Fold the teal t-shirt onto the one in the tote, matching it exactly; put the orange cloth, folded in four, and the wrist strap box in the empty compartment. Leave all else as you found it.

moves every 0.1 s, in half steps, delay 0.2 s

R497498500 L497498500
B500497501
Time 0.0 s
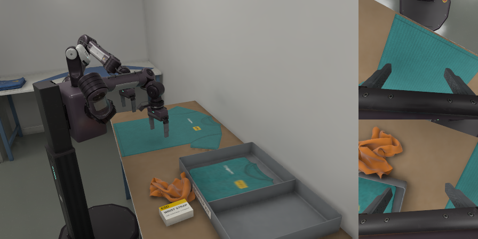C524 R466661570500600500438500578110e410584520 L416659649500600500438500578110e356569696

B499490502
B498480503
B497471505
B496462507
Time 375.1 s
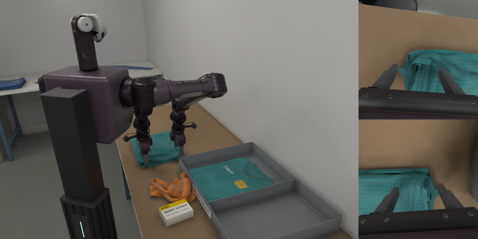C524 R487706600496599513530513406080e530596543 L442706583496599513470487594085e396600614

R497518500 L497518500
R497512500 L497512500
L499506498
R499500498
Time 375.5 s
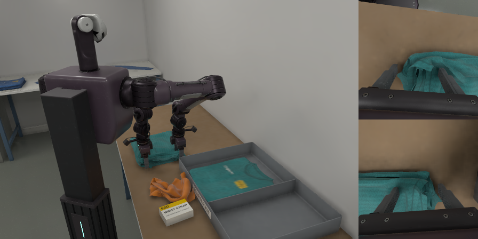C524 R487711600496599512530513406080e529599545 L442711584496599512470487595085e396603614

hold
hold
hold
L497500500
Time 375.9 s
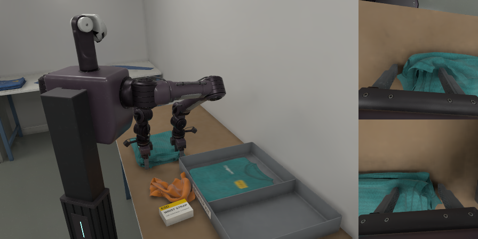C524 R487712600496599512530513406080e528599545 L442712584496599512470487595085e396603614

R497500500
R497502500
L497502500
hold
R497500500
R497502500 L499500498
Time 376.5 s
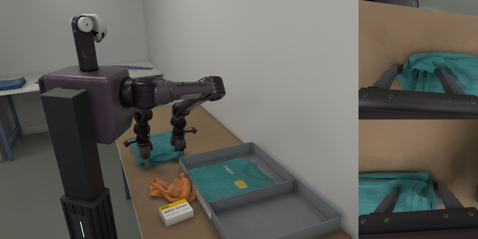C524 R487713600496599512530513406080e528599545 L442713584496599512470487595085e396604614

L499502498
R499500498
R499500498
R499502498 L497500500
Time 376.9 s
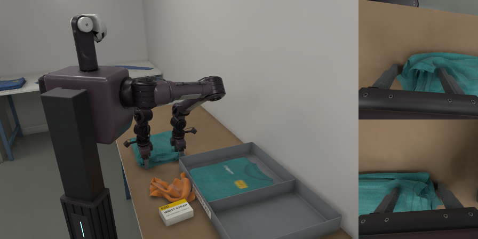C524 R487713600496599512530513406080e528600545 L442713584496599512470487595085e396604613

L497502500
R497500500
R497502500500500500492 L497500500500500500491
R497502502
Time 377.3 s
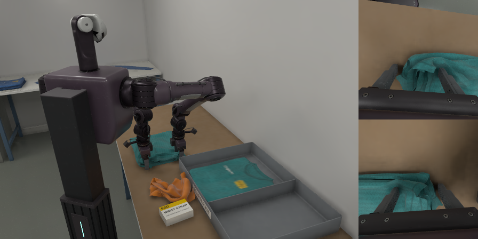C524 R487714600497599512530513406080e528600545 L442714584496599512470487595085e396604613

R497502502500502500484 L497500502500500500483
R496502505 L496500505
R495502506503500500476 L495500506500500500475
R497500502503500500500 L495500504503500500500
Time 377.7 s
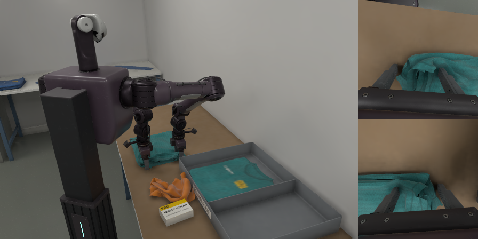C524 R487714600497599512530512405072e528600546 L441714584496599512470487595084e396604613

R497500500503500500490 L496500501503500500490
R497502500504500502490 L498500501503500500490
R497504500504500502490 L498500504504500502490
R497502500503500500490 L495502504504500502500
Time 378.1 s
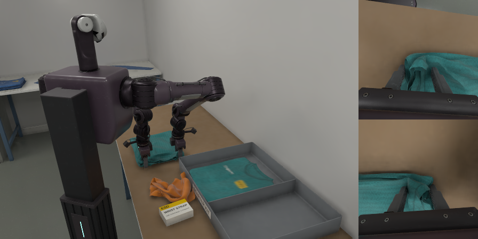C524 R487714602496599514530515406046e528600546 L441714585496599514470486594050e396604613

R497502500503500500492 L495502504504500502490
R496504501504500502500 L496502505506500501500
R497504500506500501490 L497502502506500501490
R497502500507500502490 L497502502507500502500
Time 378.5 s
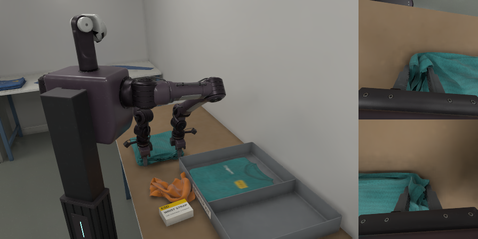C524 R486714603495598518530519406030e529600544 L441714587494598517470482594034e397604612

R499504498507500502492 L497502502507500502490
R497504500507500502500 L497502502507500502500
R497506500507500502492 L497502502507500502491
R497504502508500504500 L495502504510500503500
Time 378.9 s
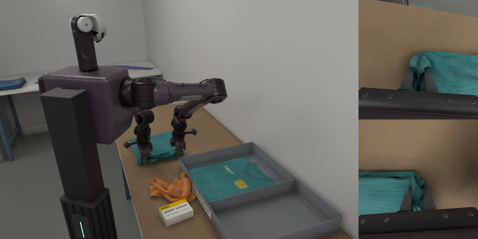C524 R486714604493597524529525408016e530601542 L440713588493597523471476592018e399604611

R497504502510500503495 L495504504510500503494
R498504504510500503495 L495504504511500504494
R498504504510500503495 L492504503509500505495
R498502501507500502500 L494502502505500504495
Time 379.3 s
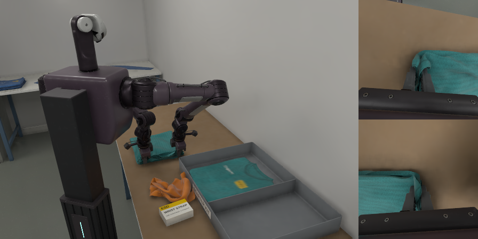C524 R486714604491595530529532410009e531601538 L440713588491595531471468590010e403604608

R498502501 L496504501501498502495
L496504501
L494502499500500500500
hold
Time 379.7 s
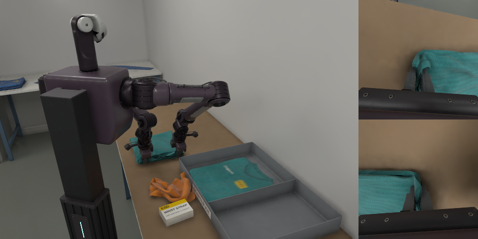C524 R486714604489593534528536411008e532602535 L440713589489593534471464589009e405605606

R498504501
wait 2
R498498504 L496498501
R498490504 L494490502497500500500
R498480504499500498500 L494482502
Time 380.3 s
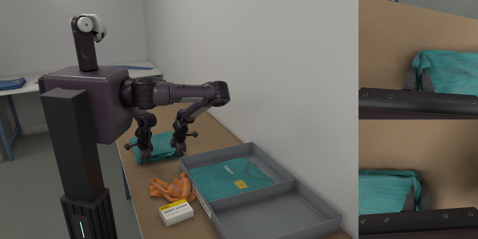C524 R486714604489593534528536411008e532602535 L440712589489593535472464589009e405605606

R496472505 L494476502496500501500
R496466505499500498500 L494468505496500501500
R496460505496500498500 L495462506496500498500
R496458505496500498500 L496460508496500498500
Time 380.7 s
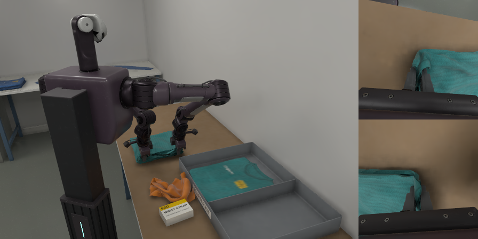C524 R486710605490594533528535411008e532600535 L440709590489594533472466590009e403602608

R495458506496500498500 L495462509496500498500
R496460508496500498500 L495462509496500498500e489458511
R494460512496500498500e499494508 L495462509e493448508
R496460511496500498500e496482518 L494462512496500501500e489460511
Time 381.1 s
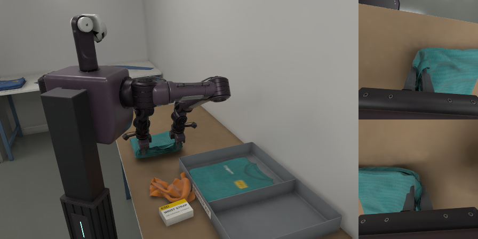C524 R485701607491595530529532410008e532597535 L439700591491595529471469591009e399597612

R496460511496500498500e496470524 L494462512494500499500e480470513
R494460515496500498500e492476522 L493462513496500498500e480462510
R493462513496500498500 L493464513496500498500e484452505
R494466512496500498500 L494468512494500499500e482464506
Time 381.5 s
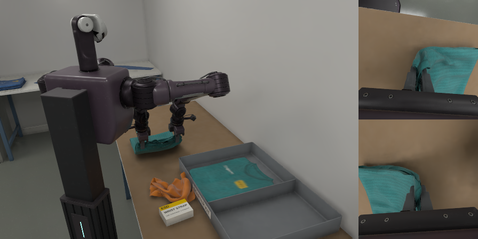C524 R485693610492596527529529409008e532592538 L439692594491596526471472592009e396588615

R496472511496500498500 L496472511e481476508
R497478510 L497478510
R496484505499500498500 L495486506499500498500
R496490501 L497492502
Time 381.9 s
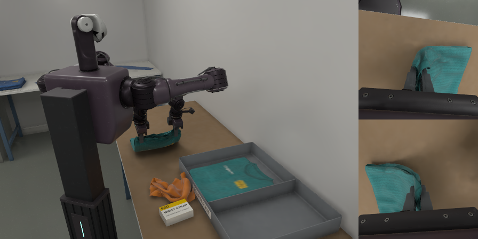C524 R484685613493597524529525408008e530589541 L438685597492597523471475592009e392579616

L497496500
hold
hold
hold
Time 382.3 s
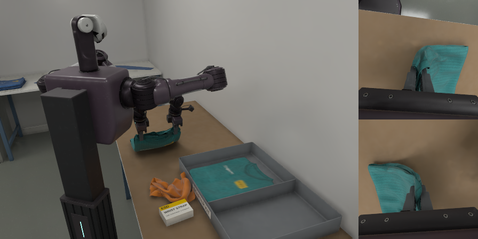C524 R483683614493597524529525408008e530588542 L437683598493597523471476593009e390578617

R498492504 L495494504e497490500
R496486511 L493486511e494480499
R492478516497500500500 L492478516497500500500e487470500
R490472520 L489474521e478466502
R488464527497500500500 L487466525497500500500
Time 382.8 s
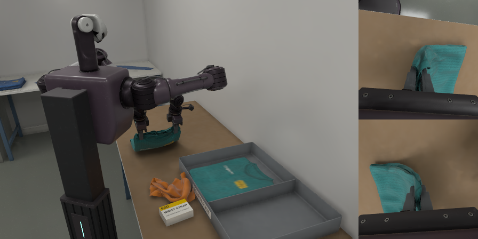C524 R483682615493597524529525408008e530587543 L437682600493597523471476593009e390576616

R488460530496500498500 L487460528496500498500
R489456531 L488458530
R488456530496500498500 L488458530497500500500
R490456526 L488456527497500500500
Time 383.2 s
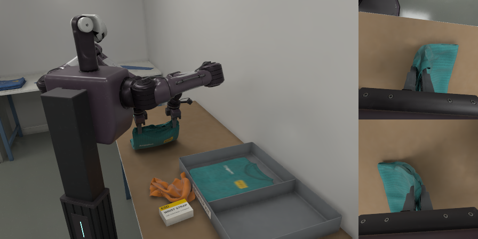C524 R482675621493598521529522407008e527584549 L435675605493598520471479593009e383569618

R490456526496500498500 L488456527497498500500e471462495
R490456526 L488456527497500500500e475452487
R488454524499500498500 L488456527497500500500e470460491
R490454523496500498500 L488456524496500498500
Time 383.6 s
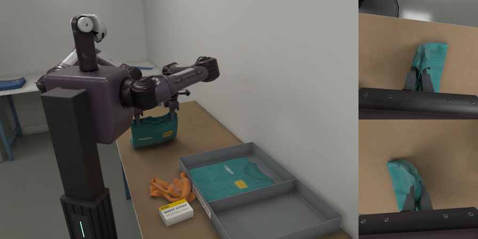C524 R480666627494598518530519406008e523580554 L433666612494598518470481593009e375562618

R488454524e471464525 L487454525
R487454525e467456523 L485454529497502500500
R487452523499502498500e466456521 L485452529
R489450521497504500500e463458521 L485450527497502500500
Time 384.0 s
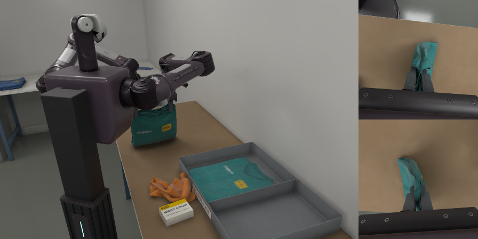C524 R478656633495599516530517406008e518574559 L431656618495599516470483594009e368555616

R488450520e465464520 L486450524
R487452515499502498500e467466516 L486452518499502498500e479472483
R490454510498502497500e466462511 L490454513499504498500e484464477
R490454500496506498500e468460505 L489454506497508500500e486470478
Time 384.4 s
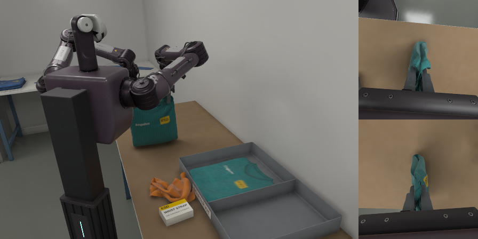C524 R475645638495599515528515405008e511564562 L428645625495599514472485595009e362551614

R493454491497512500500e475462497 L489456499497510500500e483478485
R492456481497514500500e485470491 L487458493497514500500e480484488
R488456471497516500500e487470487 L484458489496518501500e477484487
R486458463496518498500e487462480 L480458490496518501500e475484487
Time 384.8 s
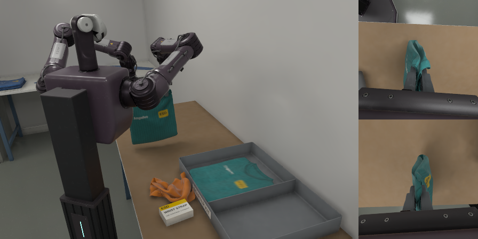C524 R473636639497599513523513404008e506556562 L426635627497599513476487596009e357544610

R486458455496518498500e485456474 L480458490497516500500e475484484
R483462452496518498500e492466473 L479462489497518500500e476478478
R485464451496518501500e495472474 L479466489496518501500e479474470
R486468453496518501500e492472473 L481468492496518501500e480480475
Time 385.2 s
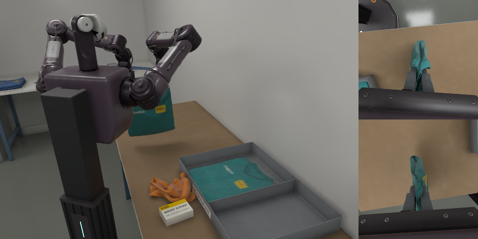C524 R471626632499599511511511401008e504547556 L423626625499599511489489599009e351540606

R486474455497518500500e493478478 L485472491497518500500
R484476459497518500500e494480479 L484476489498518501500
R484476459497520500500e492478476 L484478489498520501500
R484478457497520500500e494480476 L487478490497520500500
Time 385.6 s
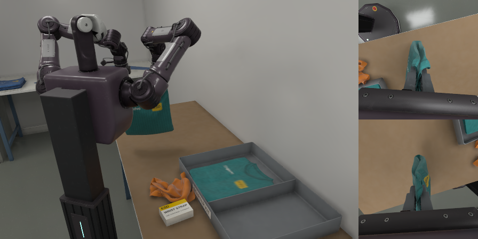C524 R467620622500600509497509400008e503541550 L419620623500600508503492600009e345535601

R483478455497520500500e496482475 L487478487497520500500
R482480454497520500500e495480474 L489480486498520501500
R482484454496518501500e497486477 L489484486498520501500
R484486459498516501500e502494483 L490486487498518501500
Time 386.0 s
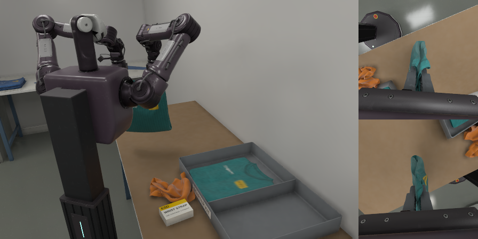C524 R464615613502600507482507402008e502536543 L416615622501600507517493598009e341534598

R487490467498516501500 L493490491498516501500
R490494475498512501500 L495494491498512501500
R492496481497508500500 L497496492500508500500
R496496488
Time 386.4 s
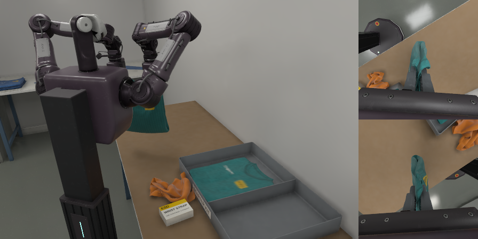C524 R460612604502600506470506405008e503534538 L414612619501600505531495595009e339532596

hold
hold
L499498498
hold
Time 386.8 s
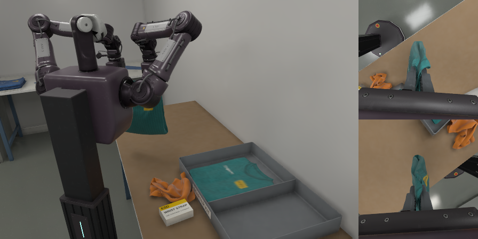C524 R460612602502600504467505406008e503534538 L414612618501600505534495594009e339532595

hold
hold
hold
hold
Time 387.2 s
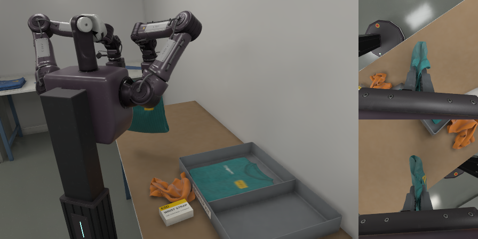C524 R460612602502600504467505406008e503534538 L414612619501600505534495594009e339532595

L499498496
hold
hold
hold
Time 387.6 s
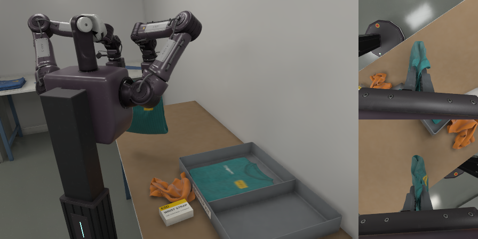C524 R460612602502600504467505406008e503534538 L414612618501600505534495594009e339532595

hold
hold
hold
hold
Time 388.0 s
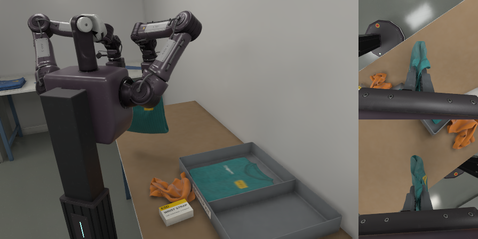C524 R460612602502600504467505406008e503534538 L414612618501600505534495594009e339532595

hold
hold
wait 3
B500499496
B500498488
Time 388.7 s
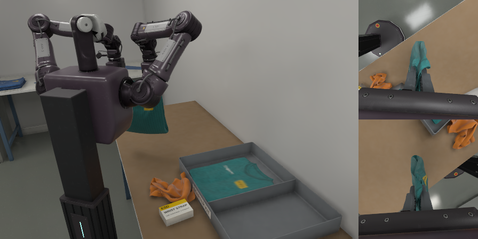C524 R460612602502600504467505406008e503534538 L414612618501600505534495594009e339532595

B500496477
R502498496501502502500 B500493467
B501491458
R505500494 B501490450
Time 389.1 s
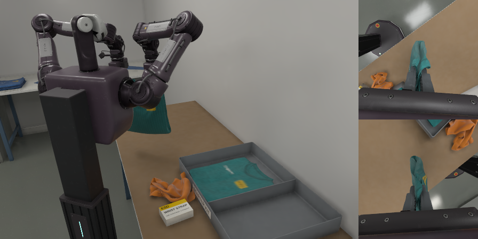C524 R464611599502600504462505408008e505534534 L419612618502600505538495592009e342532597

B500489442
B500487435
B500486430
B500485426
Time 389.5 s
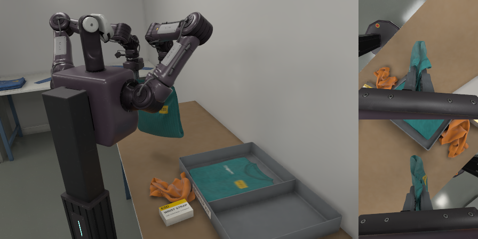C524 R482612586502600504447505415008e511535516 L441612612502600504553495585009e360532604

B500485423
B500485422
B500484421
B500484423
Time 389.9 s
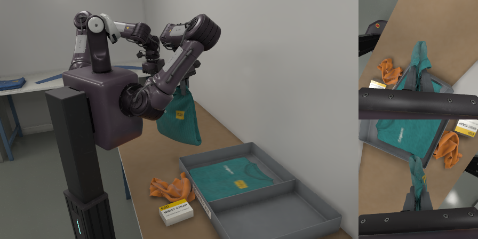C524 R502612563503600504429505430008e514535489 L467612597503600504571495570009e386532609

B500485426
B500486429
B500487435
B500489441
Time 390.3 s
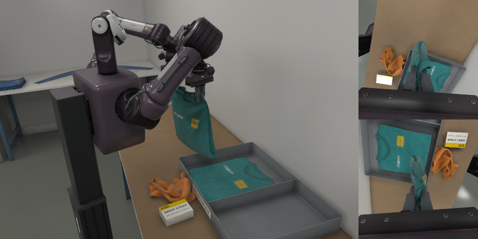C524 R516612535504600503415505448008e511535461 L491612577504600503585495552008e415532607

B500490448
B500492457
B500493466
B500495476
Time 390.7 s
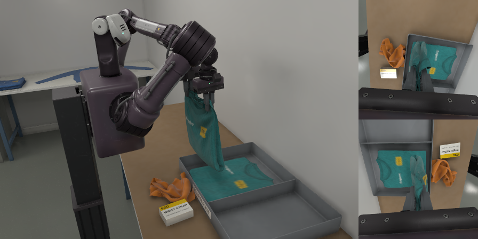C524 R522612513504600502407505464008e503535440 L505612559505600502593495536008e436532601

B500497486
hold
hold
B500500500
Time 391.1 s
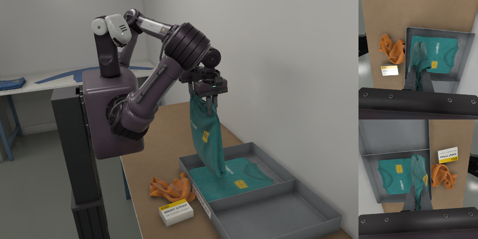C524 R524612505505600502405505470008e499535431 L509612551505600502595495530008e445532597

hold
hold
hold
hold
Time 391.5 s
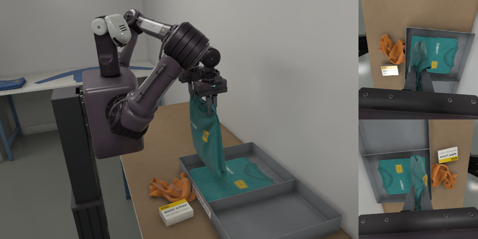C524 R524612505505600502405505470008e499535431 L509612552505600502595495530008e445532597

hold
hold
hold
hold
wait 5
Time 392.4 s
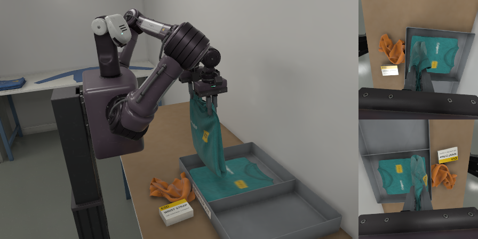C524 R524612505505600502405505470008e499535431 L509612552505600502595495530008e445532597

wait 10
R494504499 L494504499
R490508500 L490510500
R486514501498500501500 L486514501500500503500
R483520501500500503500 L481518502
R481526502500500503500 L480526503500502503500
R480528503500502503500 L480530503498502504500
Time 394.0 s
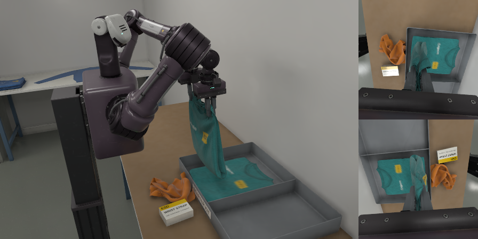C524 R522614505504600501405504470008e500535431 L507614552504600502595496530008e445533598

R480530503498502504500 L480532503
R481532502 L481532502498500501500
R484532502498500501500 L484532502498500504500
R486534501 L486532501
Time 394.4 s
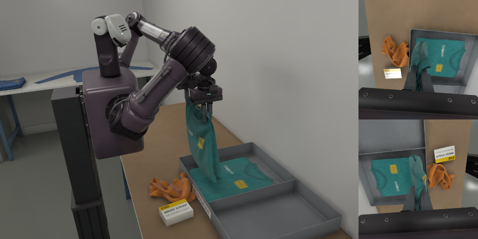C524 R518620506501600501405502470008e503538432 L504620552502600501595498530008e446536602

R489534499500500503500e512508509 L487534500e509510505
R490534497 L490534500e508508504
R490534500 L490534500
R490534500 L490534500
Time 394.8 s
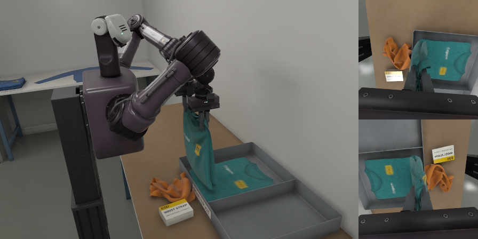C524 R516628507500600500405500470008e506540433 L501628553500600500595500530008e448539604

R494530499 L494530499
R496526498 L494526499
R496520498 L494520499
R496512498 L497512500
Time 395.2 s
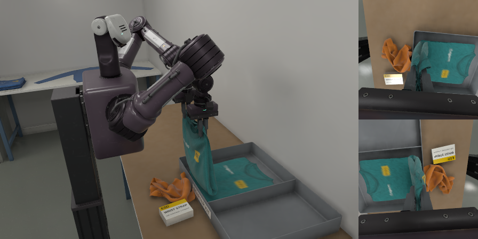C524 R514636507500600500405500470008e509543435 L500636553500600500595500530008e450541605

R496504498 L497506500
R497500500
hold
hold
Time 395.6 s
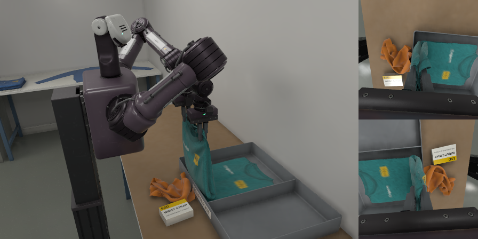C524 R514639507500600500405500469008e510544435 L499639553500600500595500530008e452543606

hold
hold
hold
R498498497
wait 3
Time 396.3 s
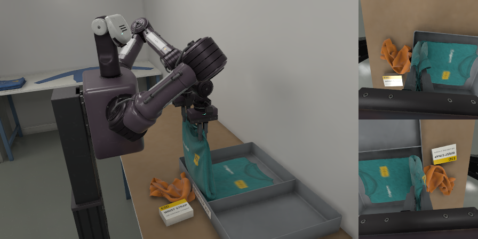C524 R514639507500600500405500469008e510544435 L499639553500600500595500530008e452543606

R498506501 L497504500
R497514502 L497512502
R497520502499502498500 L498520504
R500522503500502497500 L502522503
R511522504 L511522504500502497500
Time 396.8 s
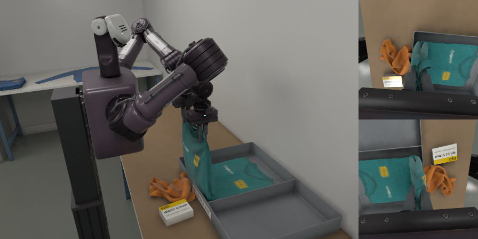C524 R514641507500600500405500470008e511545436 L499641554500600500595500530008e452543606

R521522504500500497500 L521520507e517504492
R532520508502502496500 L532518508502502496500
R540516512502502496500e506504518 L541516511
R544514511502500496500 L544516514502500496500
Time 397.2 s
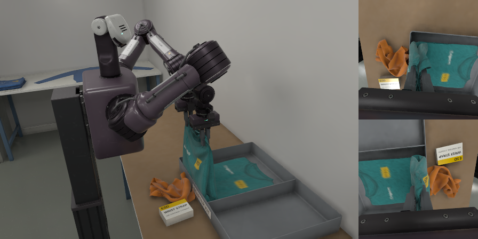C524 R518646508502600500405502470008e513547439 L503646555501600500595499530008e455545606

R545514513501500494500 L544516514501500494500
R540518512 L540516512
R535520509500502497500 L536520510500502497500
R532522508502502496500 L535522509502502496500
